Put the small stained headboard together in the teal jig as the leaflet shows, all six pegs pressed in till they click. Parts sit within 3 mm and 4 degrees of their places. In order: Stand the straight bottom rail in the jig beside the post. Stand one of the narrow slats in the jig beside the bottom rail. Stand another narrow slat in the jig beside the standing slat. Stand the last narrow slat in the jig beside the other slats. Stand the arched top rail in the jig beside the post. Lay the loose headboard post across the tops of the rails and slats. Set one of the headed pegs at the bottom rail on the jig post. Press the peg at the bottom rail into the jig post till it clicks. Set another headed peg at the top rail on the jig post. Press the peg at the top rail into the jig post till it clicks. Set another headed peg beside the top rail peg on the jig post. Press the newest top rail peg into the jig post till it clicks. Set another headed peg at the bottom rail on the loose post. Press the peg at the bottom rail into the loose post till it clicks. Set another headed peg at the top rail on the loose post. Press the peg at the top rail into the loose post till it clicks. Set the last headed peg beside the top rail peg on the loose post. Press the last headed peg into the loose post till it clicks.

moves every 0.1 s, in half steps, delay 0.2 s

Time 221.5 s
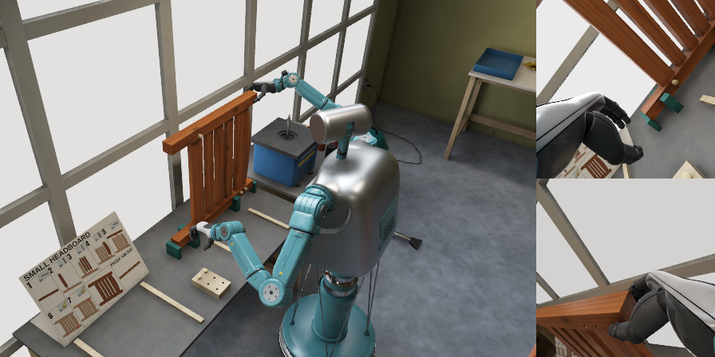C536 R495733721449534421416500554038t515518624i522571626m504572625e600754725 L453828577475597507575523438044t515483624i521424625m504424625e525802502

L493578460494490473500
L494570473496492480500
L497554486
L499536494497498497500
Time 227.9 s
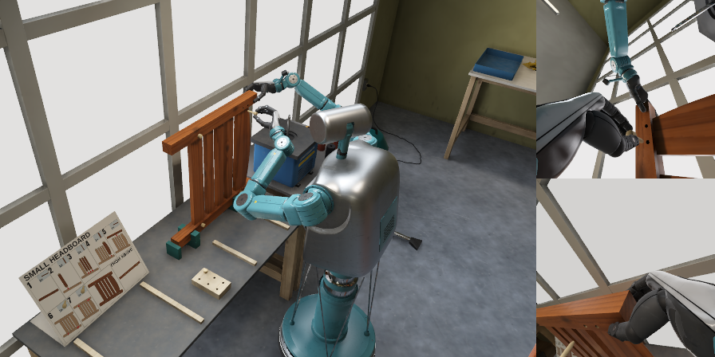C536 R495733721449534421416500554038t516518624i521571626m504572625e600754725 L504735689416501554453550427009t517466624i517441625m504444624e498782593

Li502515494
Lt500482494
hold
hold
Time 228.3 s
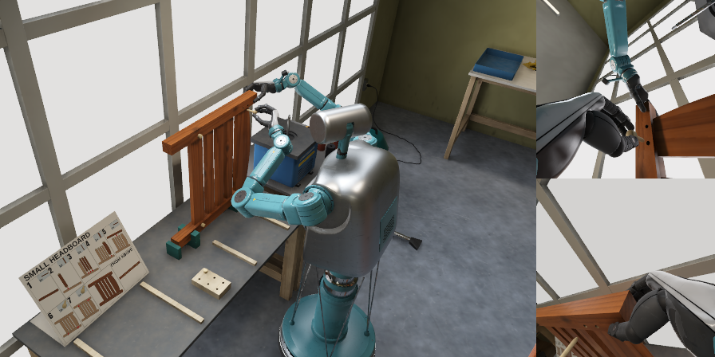C536 R495733721449534421416500554038t516518624i521571626m504572625e600754725 L503735689416501555453550427010t516467624i521442625m505443625e497780592

L493502506500500502500
L488504509503498503500t502481493
L484502512
L484500512
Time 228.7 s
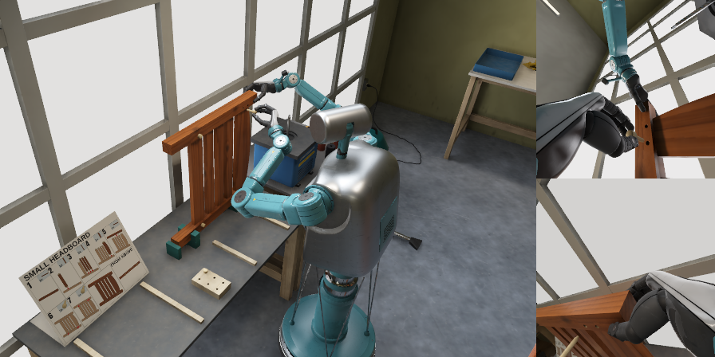C536 R495733721449534421416500554038t516518624i521571626m504572625e600754725 L502735690416499554453550427010t515467624i521442625m505442625e497780592

L486498509
L486500509t502480493i499515494m500505498
L486500509
L487500507
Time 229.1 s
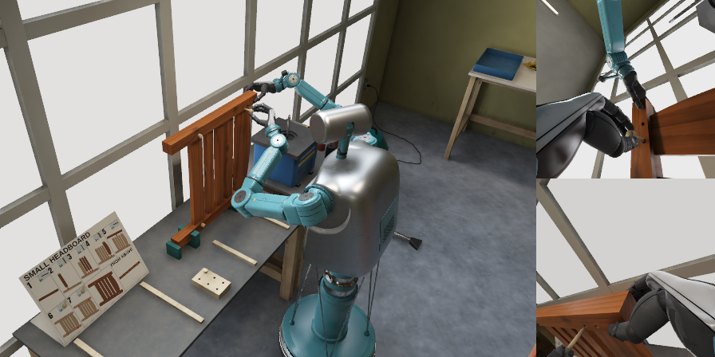C536 R495733721449534421416500554038t516518624i521571626m504572625e600754725 L499735692416499554453550428010t515467624i521442625m505442625e497780592

L493500504
L497500503
hold
hold
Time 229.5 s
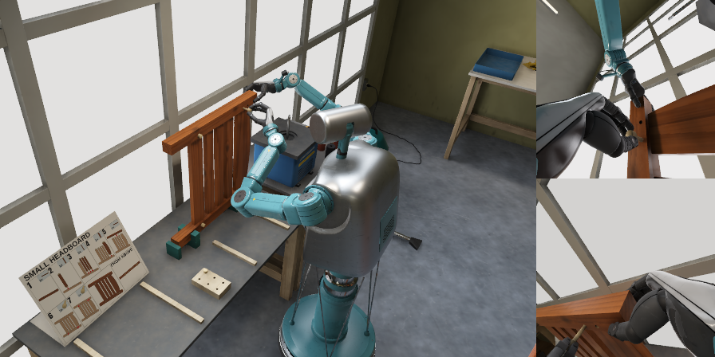C536 R495733721449534421416500554038t516518624i521571626m504572625e600754725 L497735693416499554453550428010t515467624i520442625m505442625e497779592

hold
L495500503
L489498506
L485498507
L486498509
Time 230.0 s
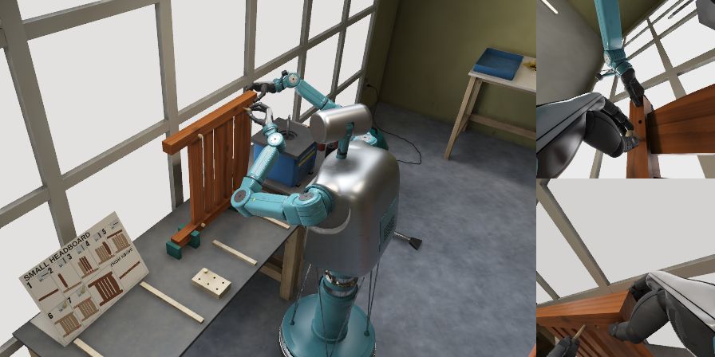C536 R495733721449534421416500554038t516518624i521571626m504572625e600754725 L496735694416499554453550428010t515467624i520442625m505442625e497779593

L484498510t502478491i500516493m500506497
L484500510t503475490i500518492
Rt501538487m501483494 L485500505t503472488i499520491m500508497
Lt504471487i498521490m500508496
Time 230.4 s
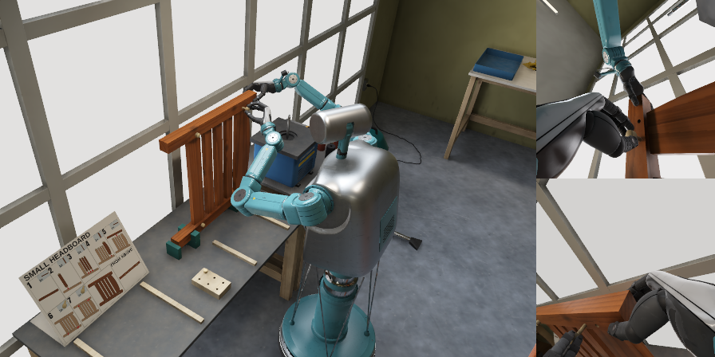C536 R495733721449534421416500554038t517518624i521572626m504572625e600754725 L494735696416499554453550428009t515466624i522443625m504443625e496778593

Lt504471487
hold
Li502521491
Lt502485495i502512496m501504498
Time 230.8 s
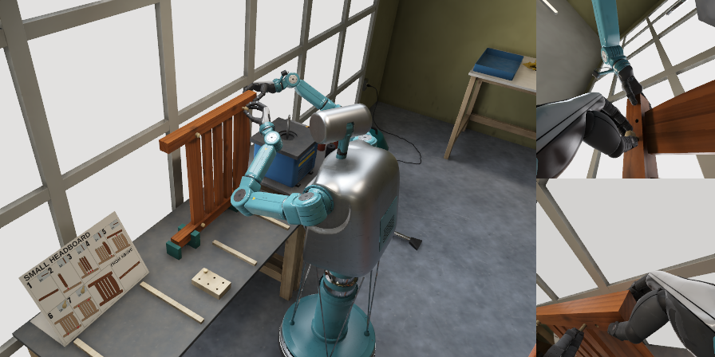C536 R495733721449534421416500555038t517518624i521572626m505572625e600754725 L494735696416499554453550428009t515467624i517442625m504443624e496778593

L496496501t499500500i499500500m500500501
L500498498t499501500i498499500m500499500
L501498496t499501500i499498500m500498500
L507498492t499501499i499498499m500498499
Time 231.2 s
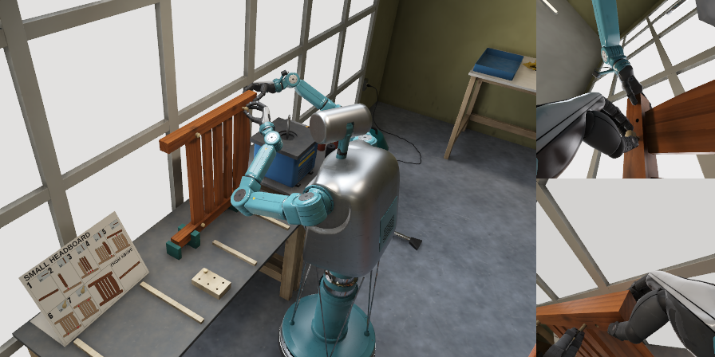C536 R495733721449534421416500554038t517518624i521572626m505572625e600754725 L494735696416499554453550428013t515469624i518441625m504442625e496778593

L512500491t499502500i499498500m500497500
L516502490t500505500i500494500m500493501
L516504490i501493500m500494501
L516504490t501502500i503496500
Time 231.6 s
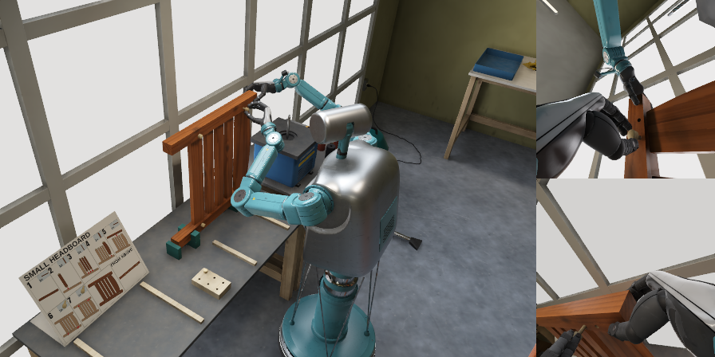C536 R495733721449534421416500554038t516518624i521571626m505572625e600754725 L496735694416499554453550428019t514471624i517437625m504438625e497779593

L512504491m500498500
L509504494
hold
hold
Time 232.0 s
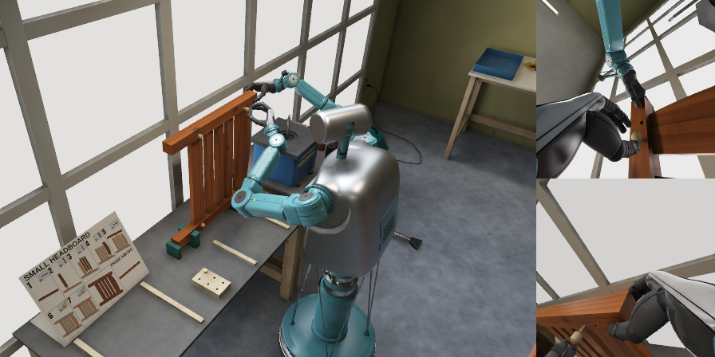C536 R495733721449534421416500554038t516518624i521571626m505572625e600754725 L499735692416499554453550428025t515473624i520433625m504434625e497781592

Li501500500
hold
Lt500498500i500503500m500503500
L498500502t500496500i500505500m500505500
Li500505500m500505500
L497500503t500497500i500505500m500505500
Lt500497500i500505500m500505500
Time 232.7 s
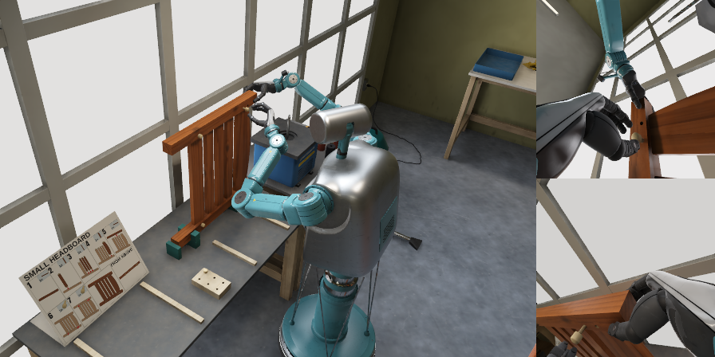C536 R495733721449534421416500554038t516518624i521571626m505572625e600754725 L499736692416499554453550428019t515471624i521436625m504437625e497781592

L497500503i500505500m500505500
L495500503t500497501i500505500m500505500
L491500506t500497501i500506500m500505500
L487500507t500496500i500506500m500506500
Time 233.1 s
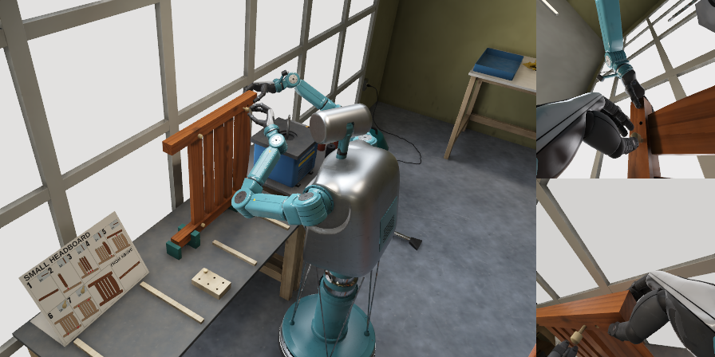C536 R495733721449534421416500554038t516518624i521571626m505572625e600754725 L498736693416499554453550428010t515468624i521442626m504443625e497780592

L484500510t500494500i500505500e492490500
L480502511t500494499
L476502513t500494499
L472502514t500498499i500502499
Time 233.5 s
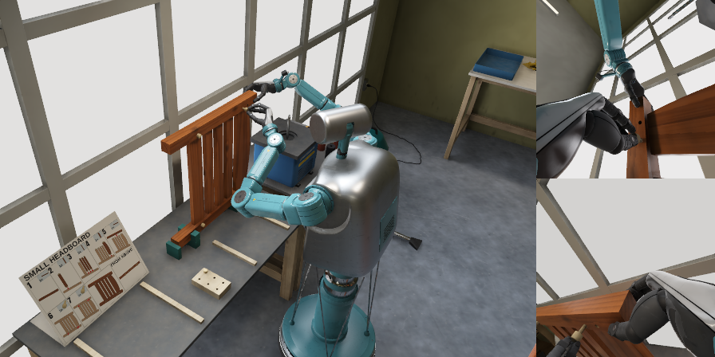C536 R495733721449534421416500554038t516519624i521572626m505572625e600754725 L496735694416498554452550428000t515463625i521448626m504450625e496779593

L468504515t501484494i499510495m501504498
Rt500536488i498472491 L468504515t503472487i498518491m501509496
L478504511t504464481i497522488m501512494
hold
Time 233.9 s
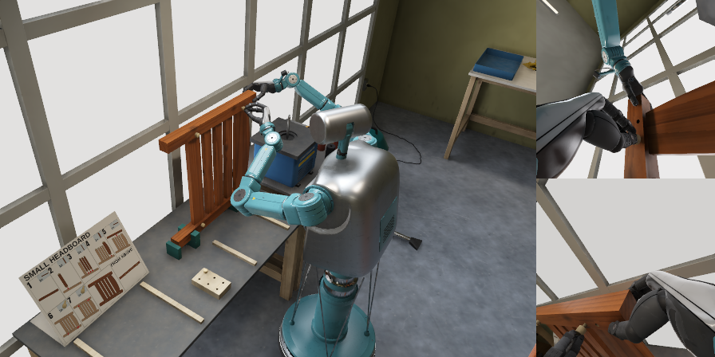C536 R495733721448534421416500555038t516520624i521573626m505573625e600754725 L493735697416498554452550428000t515460624i521451625m504451624e496778593

hold
hold
L503504493t504473486i497518490m500504497
L520508479t502493496i499501498m499490501
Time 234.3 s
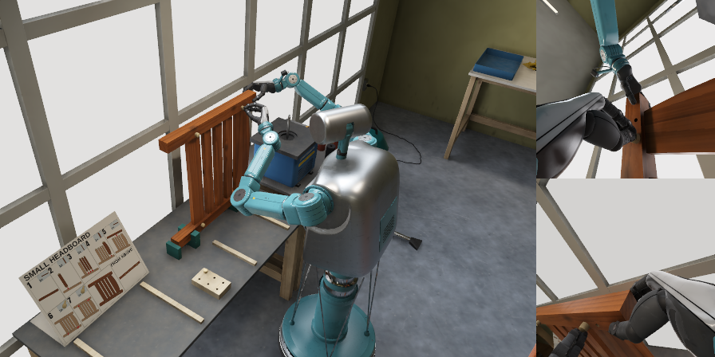C536 R495733721448534421416499555038t516520624i519573626m504573625e600754725 L492735697416499555452550428000t515457623i522451625m505454623e496778593

Ri501474492 L525522456498494492500t500518502i501481501m499479502
L519536437499492484500t500528502i500478501m499477502
L496554427499488476500t500525502i500480500m500484501
L476566425498484470500i499487499m500488500e504550452
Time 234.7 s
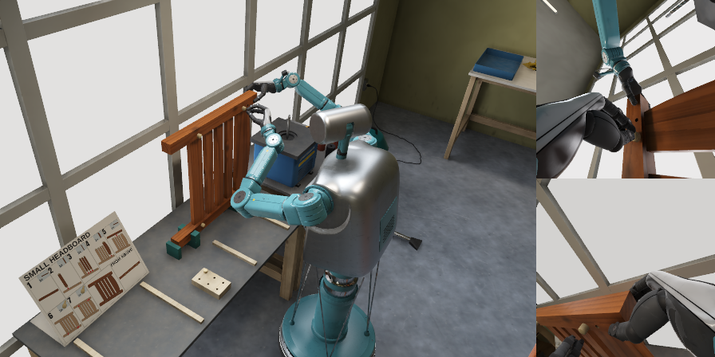C536 R495733721449534421416500554038t515518625i519572626m504572625e600754725 L496738691415502552456552427007t515463623i522441625m504440625e497784590

L467570423497484468500i499494500m500493500
L465570424497484468500
L465572424497482468500
L465572426497482468500
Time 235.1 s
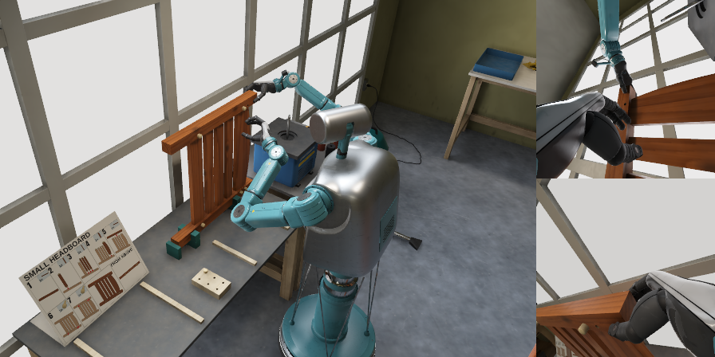C536 R495733721449534421416500554038t515518625i519572626m504572625e600754725 L492752674413521544475558422043t515482624i521424625m504425625e498794579

L463572426497482468500
L464574428497482468500e511534438
L464574428497482468500e511530436
L462572428497482468500e512528434
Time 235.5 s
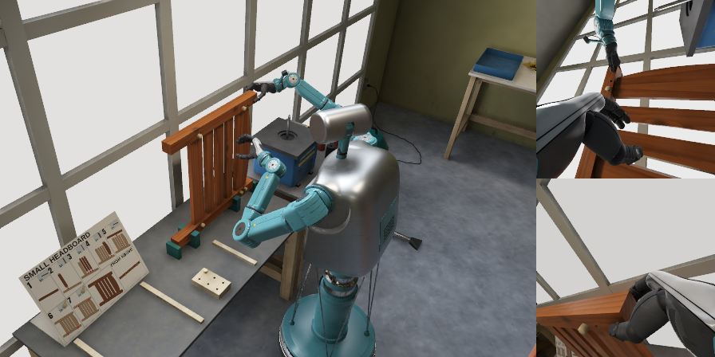C536 R495733721449534421416500554038t515518625i519572626m505572625e600754725 L485768658415541533498559420044t515483624i521424626m504424625e501803566

L462574428497484468500e516526433
L464574428497484468500e516522431
L464574428499482467500e516516431
L464572428499482467500
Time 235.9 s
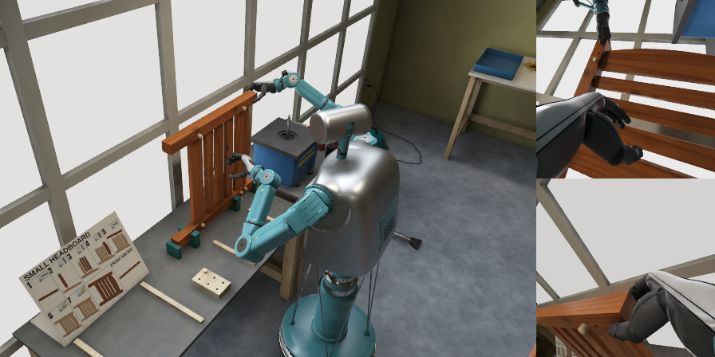C536 R495733721449534421416500554038t515518625i519572626m505572625e600754725 L477784643424561523521556420044t515483624i521424626m504424625e504808552

L466574428497482468500
L467574425497484468500
L469572425497484468500
L471570422497484468500
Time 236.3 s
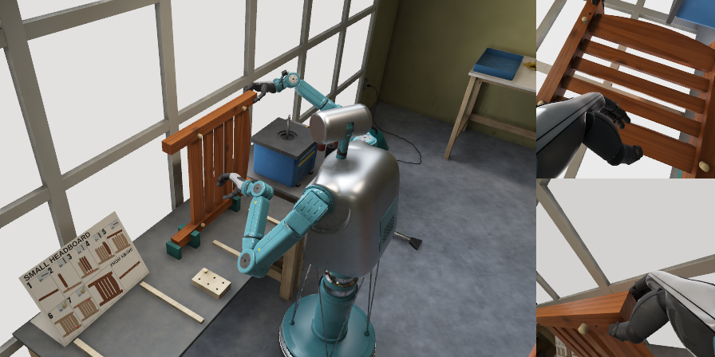C536 R495733721449534421416500554038t515518625i519572626m505572625e600754725 L471801627438578513543547423044t515483624i521424626m504424625e508810536

L472570420497482468500
L474570418499482467500
L474570418499484467500e517474427
L476570417500484469500e515468429
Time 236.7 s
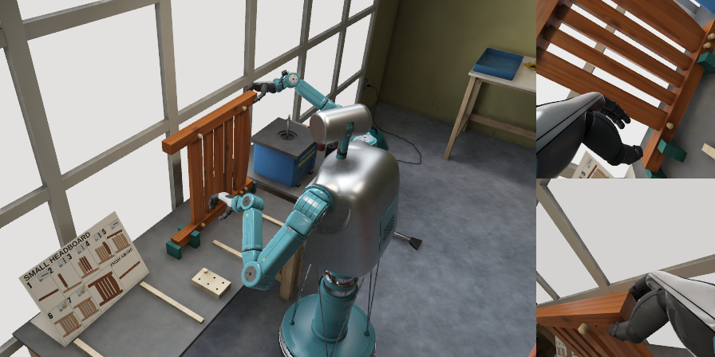C536 R495733721449534421416500554038t515518625i519572626m505572625e600754725 L465816610457590506562534429044t515483624i521424626m504424625e512808521

L476570417498484470500e515468437
L478570417498484470500
L475568415499484467500
L476568419500484469500
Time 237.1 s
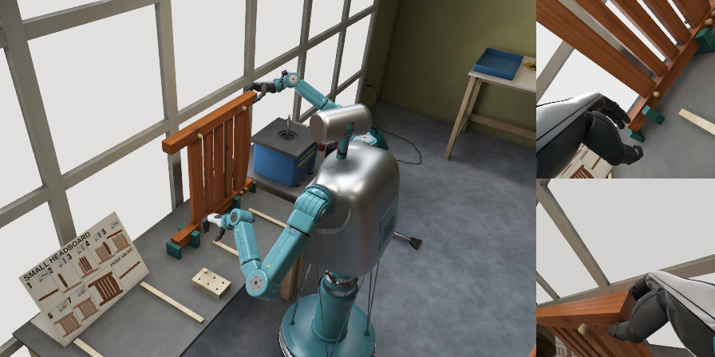C536 R495733721449534421416500554038t515518625i519572626m505572625e600754725 L461831592478598502575518437044t515483624i521424626m504424625e515801507

L482566434499488476500
L488562454499492484500
L494548475498496492500
L498536492
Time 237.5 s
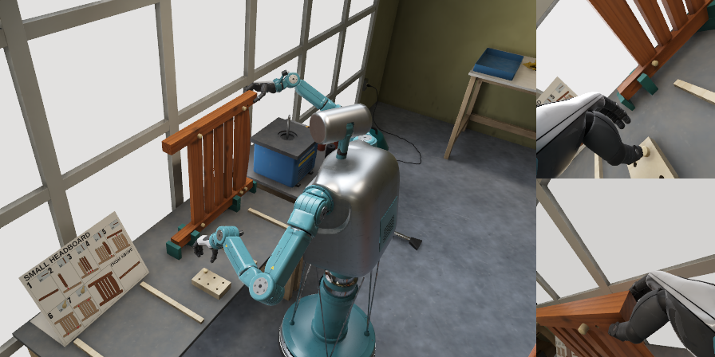C536 R495733721449534421416500554038t515518625i519572626m505572625e600754725 L458845577498600500583502444044t515483624i521424626m504424625e518797501

L500520500
L500506500500500500500
L500500500
hold
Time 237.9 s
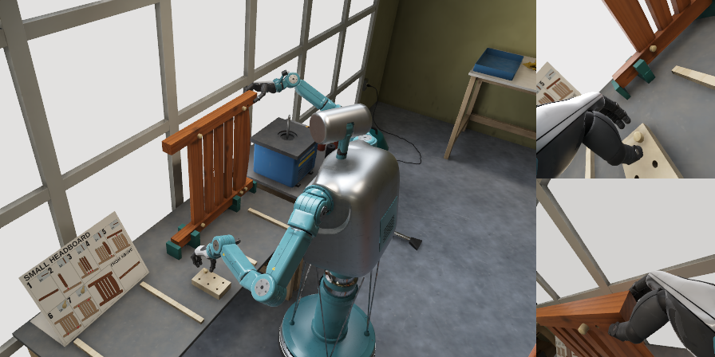C536 R495733721449534421416500554038t515518625i519572626m505572625e600754725 L458851575500600500584500445044t515483624i521424626m504424625e519798501

hold
L500512500t500494500i500507500m500505500
L500522500500498500500t500488500i500512500m500511500
L500526500t500488500i500513499m500512500
L500520502t500489500i500513499m500512500
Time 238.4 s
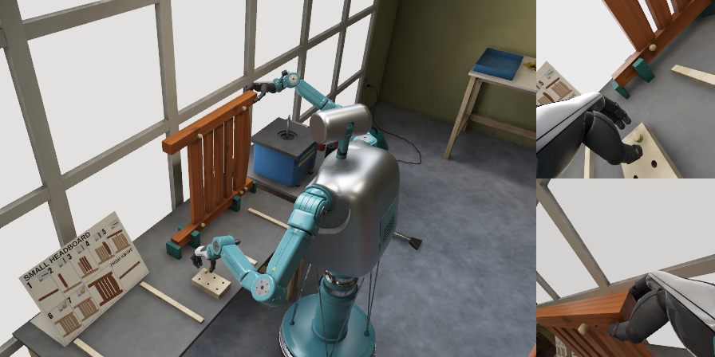C536 R495733721449534421416500554038t515518625i519572626m505572625e600754725 L458854575500600500584500446033t515478624i521430626m504429625e519799502

L500512500t500490500i500506500
L500506500t500497500i500504500m500505500
Lt501496498i500504498m500502499
L500502500t502483493i499514494m500505497
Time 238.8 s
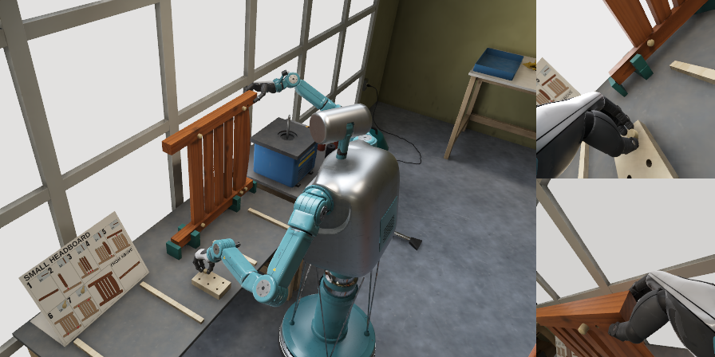C536 R495733721449534421416500554038t515518625i519572626m505572625e600754725 L458856575500600500584500446013t515468625i521439626m504440625e520800503

Lt504470486i499521490m500509495
Lt503475490i499518493m500506497
Lt504478492
Lt505480492m501503499
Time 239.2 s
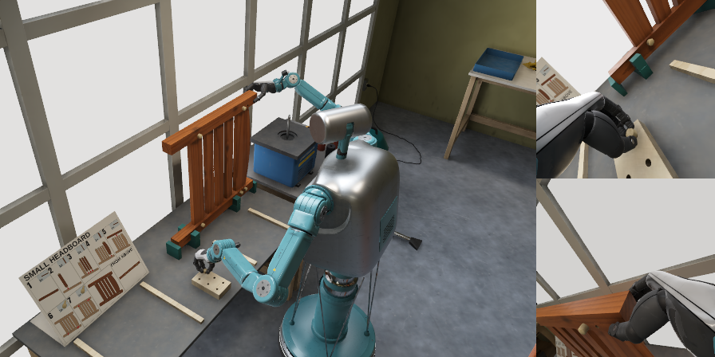C536 R495733721449534421416500554038t515518625i519572626m505572625e600754725 L458857575500600500584500446007t513464623i524441625m504445623e520800503

Li496520492
Lt505479492
hold
L500490500
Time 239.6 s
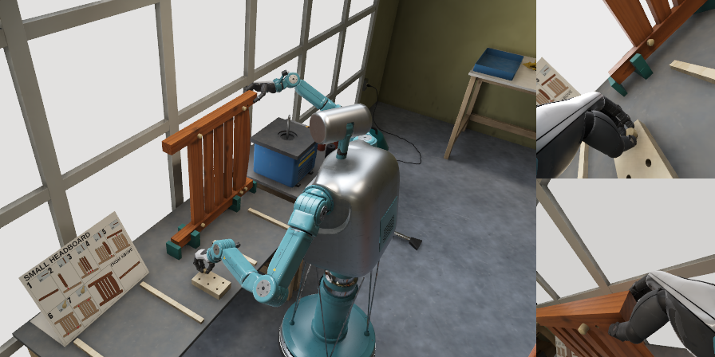C536 R495733721449534421416500554038t515518625i519572626m505572625e600754725 L458857575500600500584500446008t514464623i521439626m504445623e520800503

L500472500
L500456500t503480492m500502499
L500448500
L501442504
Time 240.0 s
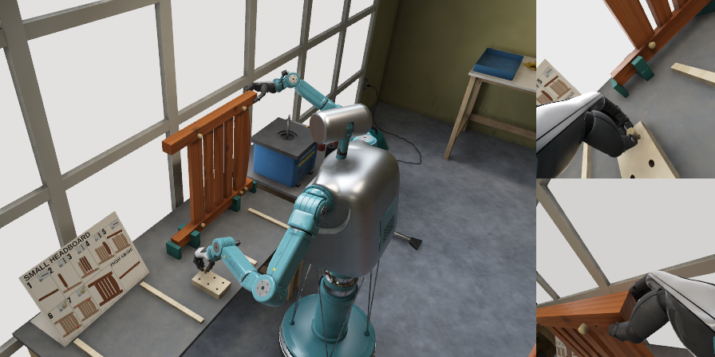C536 R495733721449534421416500554038t515518625i519572626m505572625e600754725 L458852575500600500584500446008t516464623i520439626m504445623e519798502

L502434510500502502500
L508430529502506508500
L517434560500510518500
L524440583500514527500
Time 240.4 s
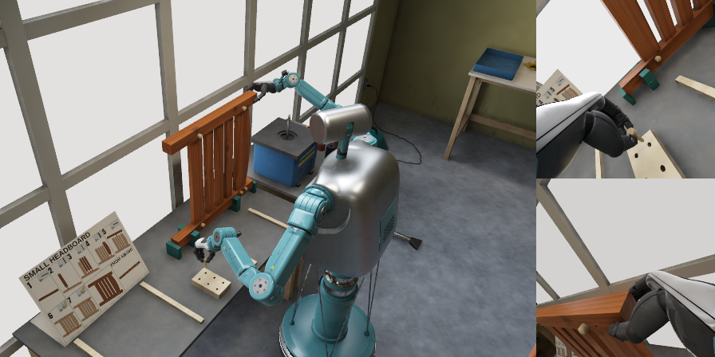C536 R495733721449534421416500554038t515518625i519572626m505572625e600754725 L458838578497600500583503445008t516465623i520439626m504446623e516794500

L526440591502516530500t502481493m501501500
Rt501538487i501475492 L526440591502516530500
L528440590502514530500
L527440588500514529500
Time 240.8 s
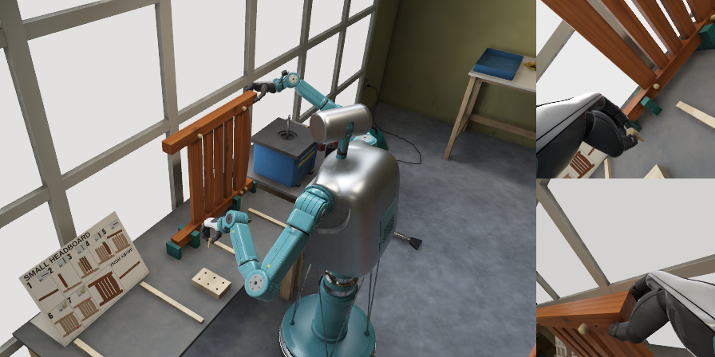C536 R495733721449534421416500554038t515518625i520572626m505572625e600754725 L463825596477597502575519436008t516465623i520439626m504445623e512802511

L529440588500516529500
L529438588502516530500
L531438585502516530500
L532436583502516530500t502482493i500520492m500501500
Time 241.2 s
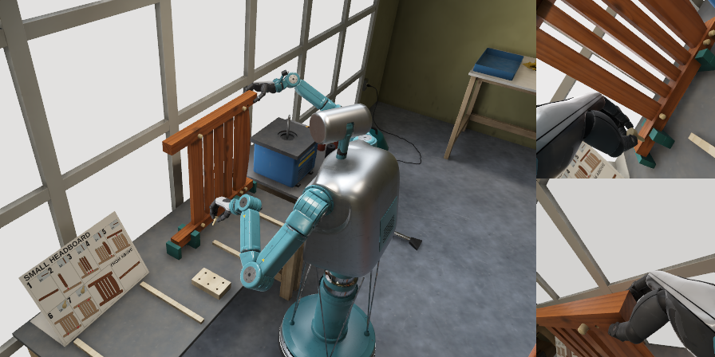C536 R495733721449534421416500554038t515518625i522571626m505572625e600754725 L468812614457590506562534429008t515465624i520439626m504445623e508808528

L534436581502516530500
L538436580502516530500
L539434577500516531500i498519492m500501499e484492575
L541432575501518533500e483484573
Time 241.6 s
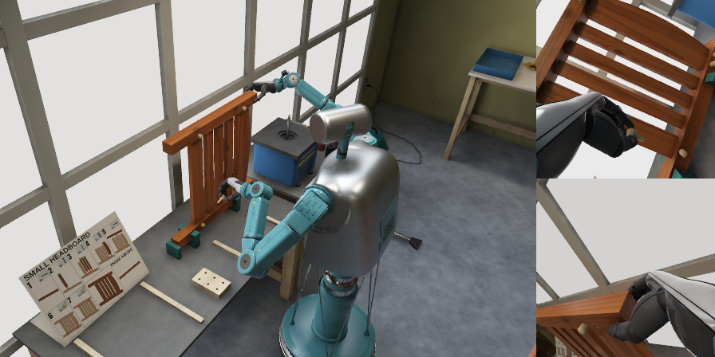C536 R495733721449534421416500554038t515518625i522571626m505572625e600754725 L475798632439578513544547424008t515465623i522440626m504445624e505809545

L540432573503518532500e485484571
L542434573502516530500e489482570
L542432573502516530500t504480492i498521491m500502499e491476570
L542432573502518530500t504479492m500503499e492472567
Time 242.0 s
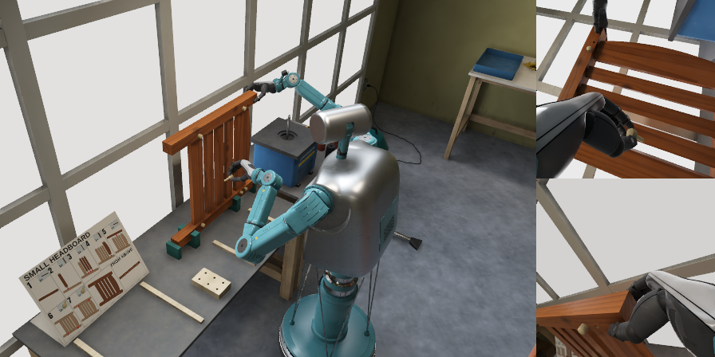C536 R495733721449534421416500554038t515518625i522571626m505572625e600754725 L483783648425562522523556420008t514465623i521440626m504444624e502806561

L544432570502518530500t504478491i499522490e492470565
L543432568502516530500t503480493i501520492m500501500e491466563
L543432568503516532500
L542432569503518532500
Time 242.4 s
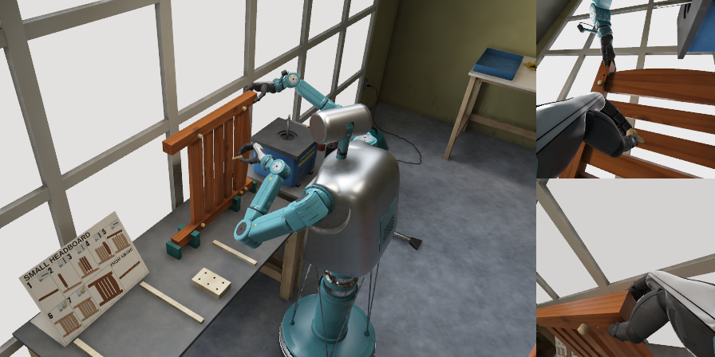C536 R495733721449534421416500554038t515518625i522571626m505572625e600754725 L492768663416544532500559419009t516466624i516440625m504445624e501799576

Rt502538487 L544432570502518530500t500478491i503521491m501502499
L544430570502518530500t501476490i502522490m501503498
L543430568502518530500t502475489i500522490m501504498e494446548
L541432567502518530500t505475489i497521490m500505498e485430542
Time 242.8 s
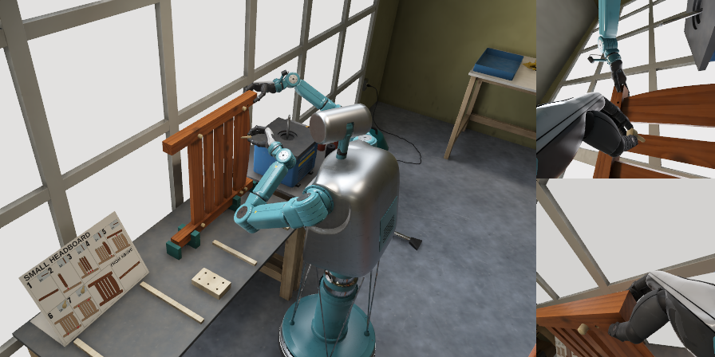C536 R495733721449534421416500554038t515518625i522571626m505572625e600754725 L501752678413524543477558422005t513464623i522442625m504445624e500790588

L541436565502516530500t507473488i496522489m500508496e473406537
L529446559504514526500t510475490i495522490m500509497e471402527
L512460546502510518500t511478491m501509496e479418517
L499478531500508508500t512481493i495521491m501507497e485444505
